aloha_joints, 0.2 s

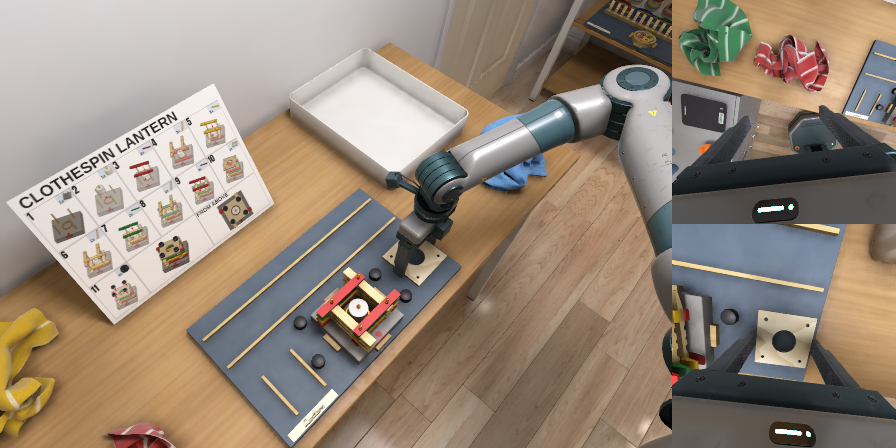R joints 87 78 -103 121 -99 76 66, 451 -444 27, 0 0 -100, -36 -93 0, 99. L joints 111 35 -98 80 -74 97 -135, 677 244 304, 0 0 -100, 0 -100 0, 128. Torso joints 729. Base. Camera 444 99 898, 18 -52 -83, -93 -37 3
[1.940, 0.611, -1.707, 1.403, -1.288, 1.697, -2.351, 1.00, 1.518, 1.355, -1.799, 2.121, -1.736, 1.335, 1.160, 0.77, 0.729, 0.000, 0.000, 0.000]

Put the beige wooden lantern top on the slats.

[1.940, 0.611, -1.707, 1.402, -1.288, 1.697, -2.352, 1.00, 1.518, 1.353, -1.798, 2.119, -1.732, 1.337, 1.159, 0.69, 0.729, 0.000, 0.000, 0.000]
